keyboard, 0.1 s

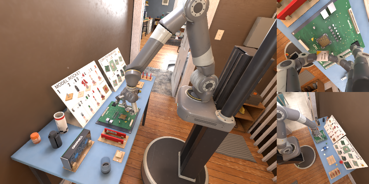R -6 592 669, -4 100 6, -61 -7 79, 31, tips 0 -30 158, 30 94 177, 0 25 161, -30 98 175. Base. Camera 672, 6 55 83, 99 -11 0

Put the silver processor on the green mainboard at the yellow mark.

> a6 f1 s3 q7 x15
